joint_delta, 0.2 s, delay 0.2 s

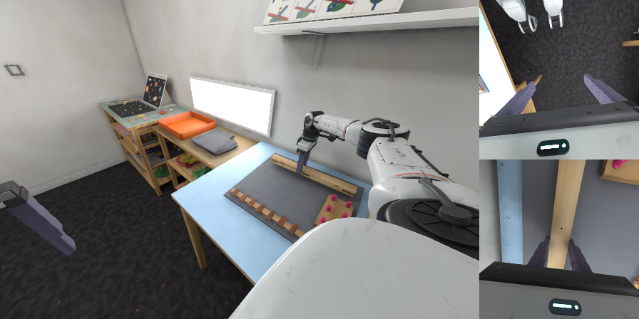R joints 72 78 -84 43 -85 79 140, 363 -729 854, 0 -1 -100, -8 100 -1, 45. L joints 111 31 -88 99 -70 100 -110, 426 113 1087, 0 0 -100, 0 100 0, 128. Torso joints 365. Base. Head -45 35. Camera 132 -62 1352, 58 -58 -57, -71 -71 0

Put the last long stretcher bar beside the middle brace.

R559579528622455577481490 L500501500501500500500500 B500500500 E500500
